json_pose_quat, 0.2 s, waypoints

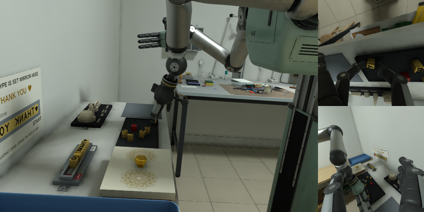R 454 -292 1124, 47 88 -7, 87 -47 -12, 126, tips 0 -75 145, 23 74 147, 0 74 147, -23 74 147. L 442 -139 831, 27 -20 -94, 35 93 -10, 15, tips 0 17 146, 23 -102 129, 0 -16 147, -23 -102 129. Base. Camera 474 819 1152, -5 -96 -27, -100 3 7
{"right": {"position": [0.454, -0.292, 1.124], "rotation": [0.386, -0.649, -0.337, -0.562], "gripper": 0.126, "thumb": [0.000, -0.075, 0.145], "index": [0.023, 0.074, 0.147], "middle": [0.000, 0.074, 0.147], "ring": [-0.023, 0.074, 0.147]}, "left": {"position": [0.442, -0.139, 0.831], "rotation": [0.151, 0.169, 0.971, -0.077], "gripper": 0.015, "thumb": [0.000, 0.017, 0.146], "index": [0.023, -0.102, 0.129], "middle": [0.000, -0.016, 0.147], "ring": [-0.023, -0.102, 0.129]}, "base": [0.000, 0.000, 0.000]}

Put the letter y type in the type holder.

{"left": {"position": [0.442, -0.139, 0.832], "gripper": 0.000, "thumb": [0.000, 0.009, 0.142], "index": [0.023, -0.097, 0.134], "middle": [0.000, -0.003, 0.142], "ring": [-0.023, -0.096, 0.135]}}
